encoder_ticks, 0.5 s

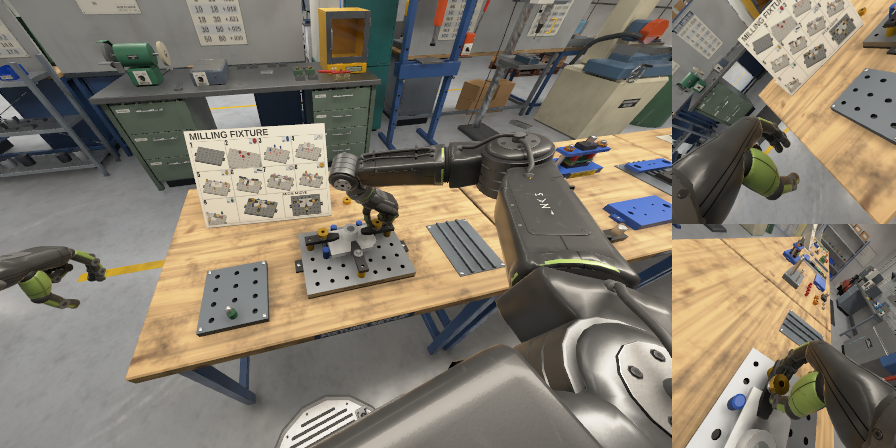R joints 93 43 -107 94 73 -107 151, 482 -324 92, 1 -1 -100, -18 -98 1, 26, tips 16 25 125, 24 66 126, 7 66 125, -10 43 56, -22 42 51. L joints 96 76 -97 106 87 -52 7, 490 333 161, -1 0 -100, -90 43 1, 39, tips 15 -20 124, 24 -74 125, 6 -74 125, -10 -40 66, -21 -39 59. Torso joints 462. Base. Head -23 46. Camera 99 -30 571, 64 -27 -72, -39 -92 0
3104,2538,826,3114,2873,831,3764,26,16,25,125,24,66,126,7,66,125,-10,43,56,-22,42,51,3139,2909,943,3257,3041,1460,2124,39,15,-20,124,24,-74,125,6,-74,125,-10,-40,66,-21,-39,59,462,0,0,2048,1787,2572

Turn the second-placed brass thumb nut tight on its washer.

3171,2700,741,3346,2624,1088,3334,34,15,22,125,24,70,125,7,71,125,-10,43,56,-21,42,51,3140,2908,944,3255,3042,1458,2123,39,15,-20,124,24,-74,125,6,-75,125,-10,-40,66,-21,-39,59,460,0,0,2048,1787,2572
